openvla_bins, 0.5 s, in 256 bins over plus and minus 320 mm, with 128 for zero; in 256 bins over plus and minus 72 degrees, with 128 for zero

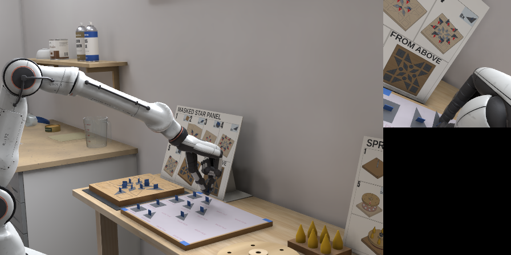R 51 189 1735, 13 97 22, 92 -20 33, 0, tips 22 57 176, 23 74 178, 9 63 90, -14 60 81, -31 59 73. Base. Camera 563, -3 -99 -17

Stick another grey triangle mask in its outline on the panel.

96 125 147 128 134 129 0 128 128 128 128 128 128 128 128 128 128 128 128 128 128 128 128 128 128
